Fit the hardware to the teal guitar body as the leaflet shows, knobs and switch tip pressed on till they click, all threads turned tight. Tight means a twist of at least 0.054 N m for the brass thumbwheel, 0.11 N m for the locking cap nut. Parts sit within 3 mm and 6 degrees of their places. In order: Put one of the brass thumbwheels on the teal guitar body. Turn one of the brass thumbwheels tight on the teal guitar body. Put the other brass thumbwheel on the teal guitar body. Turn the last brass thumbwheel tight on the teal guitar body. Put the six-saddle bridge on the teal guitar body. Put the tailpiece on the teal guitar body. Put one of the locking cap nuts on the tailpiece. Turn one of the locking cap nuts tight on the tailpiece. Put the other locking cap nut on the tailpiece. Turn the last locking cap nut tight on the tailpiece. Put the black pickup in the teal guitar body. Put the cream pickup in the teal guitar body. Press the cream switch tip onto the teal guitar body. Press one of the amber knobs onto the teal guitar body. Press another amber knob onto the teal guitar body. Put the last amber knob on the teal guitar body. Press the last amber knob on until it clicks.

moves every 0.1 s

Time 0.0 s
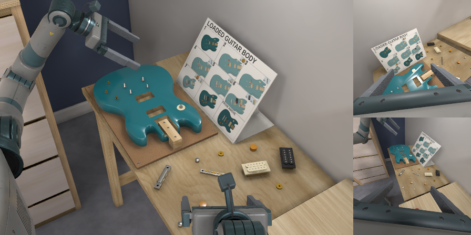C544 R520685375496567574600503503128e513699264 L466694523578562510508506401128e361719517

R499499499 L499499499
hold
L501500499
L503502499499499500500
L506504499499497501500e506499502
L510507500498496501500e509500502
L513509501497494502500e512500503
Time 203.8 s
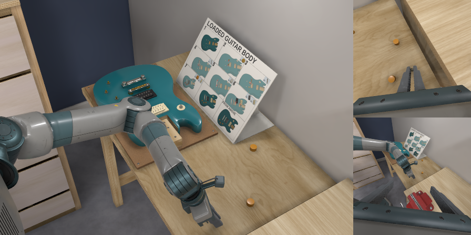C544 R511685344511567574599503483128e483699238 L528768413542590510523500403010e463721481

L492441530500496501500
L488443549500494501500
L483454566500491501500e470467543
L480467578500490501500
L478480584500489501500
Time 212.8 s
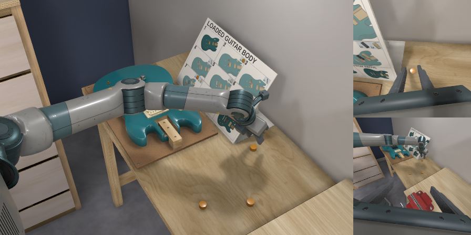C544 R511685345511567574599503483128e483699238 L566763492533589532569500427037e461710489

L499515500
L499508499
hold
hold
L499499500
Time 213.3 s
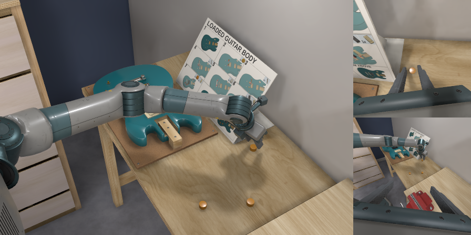C544 R511685345511567574599503483128e483699238 L566767492533589532569500427037e460712488

hold
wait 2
L499507499
L498514499
L498518499
L499515500
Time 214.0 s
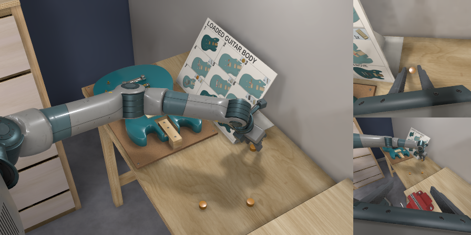C544 R511685345511567574599503483128e483699238 L566771492533589532569500427037e460713488

L499511500
hold
L499502499
L499500499
L499499499500500500479
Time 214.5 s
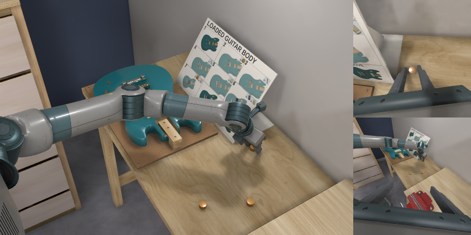C544 R511685345511567574599503483128e483699238 L566774492533589532569500427037e460715488

hold
hold
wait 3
L499488500500500499490
L498476500
L496457500
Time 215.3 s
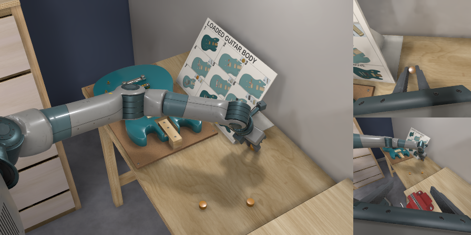C544 R511685345511567574599503483128e483699238 L566771492534589532569500427024e460714488

L491443500500499500500
L480432502500498501500
L466428505500496501500
L448435509500494501500
L432446512499492501500e462477536
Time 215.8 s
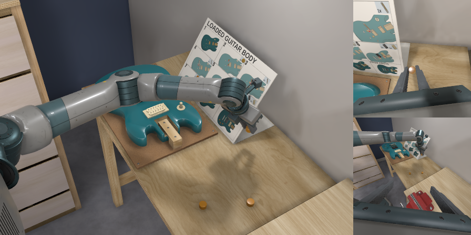C544 R511685344510567574599503483128e483699238 L558747493533589533571500429024e455704495

L420463514499491501500
L413477516499491502500
L409489517499490502500
L408494518499490502500
L407498521499489502500
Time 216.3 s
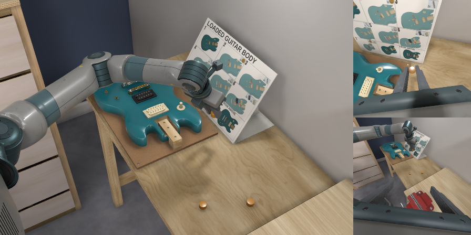C544 R511685345511567574599503483128e483699238 L526738499529589536579499438024e432699511

L408499524499489502500
L409500527499489502500
L410500530500489501500
L412499534500490501500
L413499537500490501500
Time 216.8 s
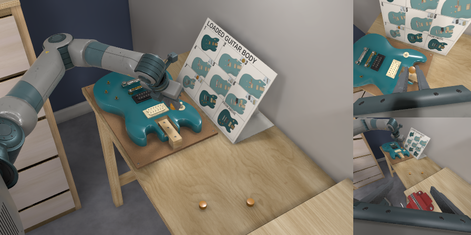C544 R511685345510567574599503483128e483699238 L492738510523589540587500450024e400688521

L415499540499490501500
L416499542500490501500e414445493
L418501544500489500500e417448486
L419504545500490500500e421454480
L421511545500490500500e429460477
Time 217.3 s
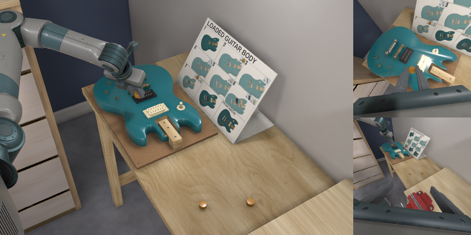C544 R511685345511567574599503483128e483699238 L460738526517589542593500462024e366667518

L426519543500491500500e440469477
L441529534501492500500
L458535523
L476534512
L488527505
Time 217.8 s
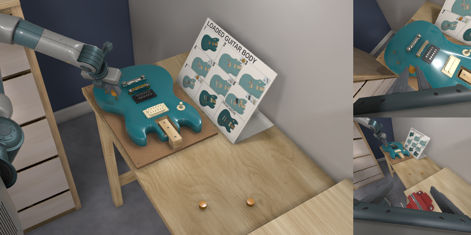C544 R511685345511567574599503483128e483699238 L438749539513589544596500471024e350659512

L495518501
L498511499
L499505499
hold
hold
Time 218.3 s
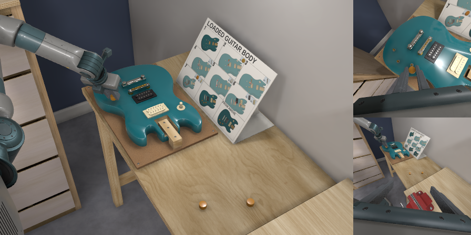C544 R511685345511567574599503483128e483699238 L437754540513589544596500471024e351659513

hold
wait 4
L501500507
L503502514
L504503516
L503503513
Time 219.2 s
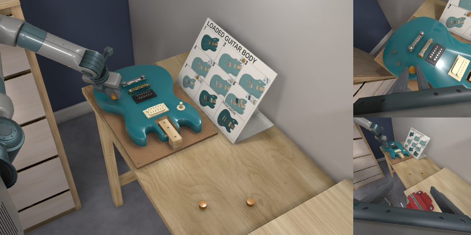C544 R511685345511567574599503483128e483699238 L438755543513589544596500471024e352660513

L502502507
L500502503
L500503500
L499504499
L499506499
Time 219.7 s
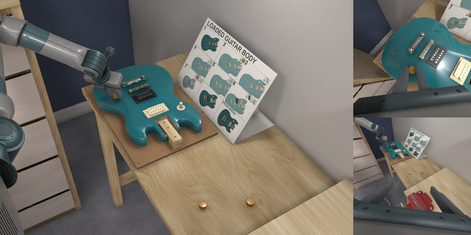C544 R511685345511567574599503483128e483699238 L439757545513589544596500471024e353661514

L499507499
L499507499
L499507499
L499506499
L499508499
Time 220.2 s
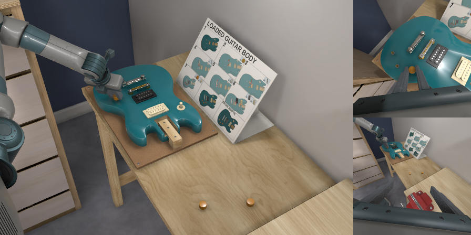C544 R511685344511567574599503483128e483699238 L439759545514588545596500471024e354661514

hold
L499508499
hold
hold
L499504499
L499500499
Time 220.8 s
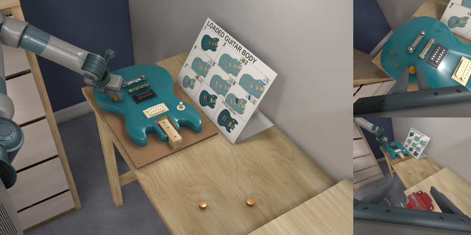C544 R511685344511567574599503483128e483699238 L439759545514588546596500471024e354661514

L499498499
L499496499
hold
hold
hold
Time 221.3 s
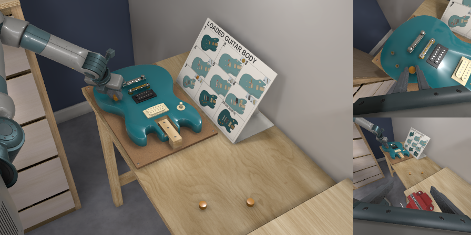C544 R511685345511567573599503483128e483699238 L439759545513589544596500471024e354661514

L499496499500500500510
L499496499500500500508
hold
hold
hold
hold
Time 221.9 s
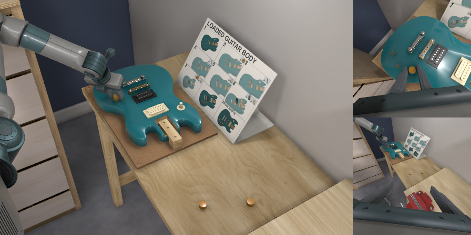C544 R511685345511567574599503483128e482699238 L439758545513589544596500471032e353661514

hold
hold
L499499498
hold
L499500499
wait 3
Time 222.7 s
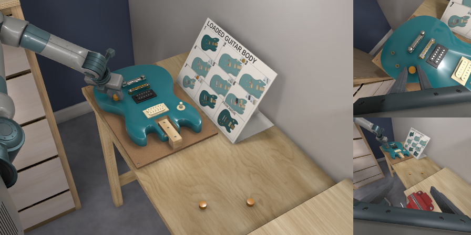C544 R511685345511567573599503483128e483699238 L439759545513589544596500471032e354661514

L499489499
L501480496
L510474482499505501500
L523476465498511502500
L535483447497517503500
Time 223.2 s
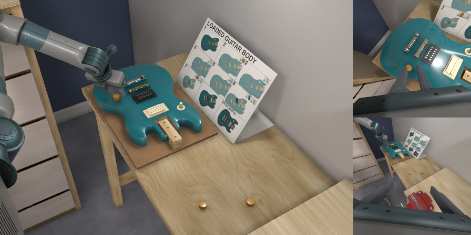C544 R511685345511567574599503483128e482699238 L443752539515590542594501465032e353660514

L544489436496520504500e530519513
L548494429496522503500
L550496426496524503500
L549498425496524503500
L550499424497525502500
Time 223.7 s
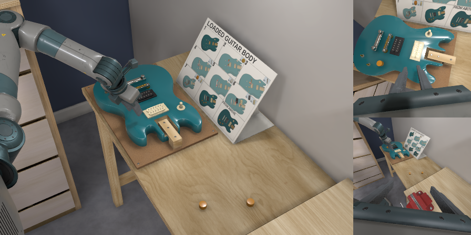C544 R511685345511567573599503483128e483699239 L462750512522592532579503439032e367668519

L550499424497525501500
L550499424497525501500
L550499424497524500500
L550499424498525500505
L551499424498525499500e575543493
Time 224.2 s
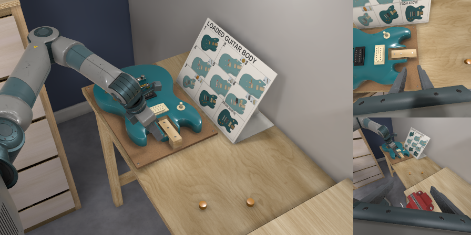C544 R511685345511567573599503483128e483699239 L482750483529594520554501416037e392684522

L551498424499525498500e577540487
L551498424499524498500e579536481
L550498424500525497500
L550501424500525497500
L550504425501525496500
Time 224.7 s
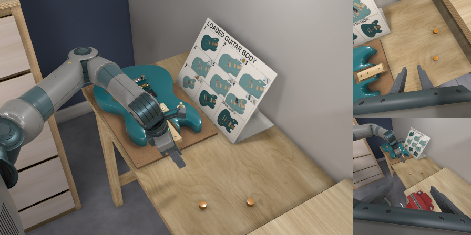C544 R511685345511567573599503483128e483699239 L502751454536593509524500403037e422699515

L548510426501524495500
L545518431501522495500
L535527445500517496500
L524533461500512497500
L513533478
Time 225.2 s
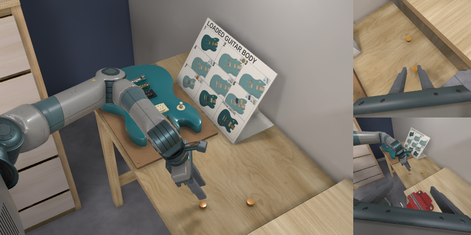C544 R512685344511567574599503483128e483699238 L518760432541591500499500400037e443710503

L505529490
L501521496
L500515499
hold
L499503500500500499500
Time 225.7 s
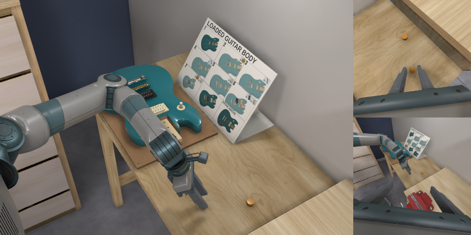C544 R511685344511567574599503483128e483699238 L519767430542591499497500400037e443715501

L499500500
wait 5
L499499500
hold
hold
L499507500e499500501
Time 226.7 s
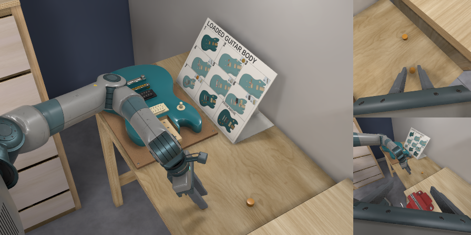C544 R511685345511567574599503483128e483699238 L519767431543590499497500400037e443715501

L498515501
L498518501
L498516501
L499511500
hold
